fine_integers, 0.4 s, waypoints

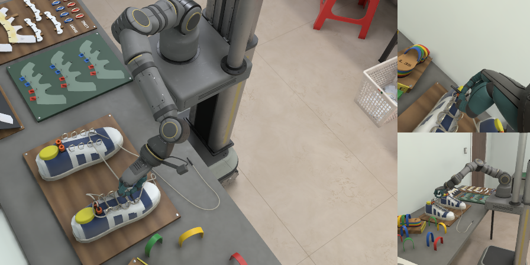R 488 409 989, 26 7 -96, 97 -1 26, 0, tips 15 33 90, 16 45 92, 5 38 53. Base. Camera 723 892 2103, -38 -41 -83, -82 57 9
48755,40916,98939,21079,21094,3523,0,1478,3269,9030,1566,4484,9171,548,3807,5270,0,0,0

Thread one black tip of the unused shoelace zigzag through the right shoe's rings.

47869,37881,98939,23447,18209,3847,0,1591,3944,8715,1743,3899,8817,549,3733,5332,1,4,-1
